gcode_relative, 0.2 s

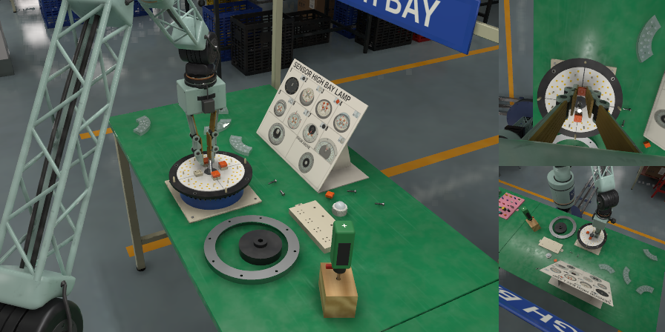R 643 -536 112, 0 0 -100, 0 -100 0, 21. Camera -592 -102 913, 76 -36 -54, -43 -90 -1

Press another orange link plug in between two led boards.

G91 G1 X0.0 Y0.1 Z-6.2 A0.0 B0.0 C0.0 S0.0
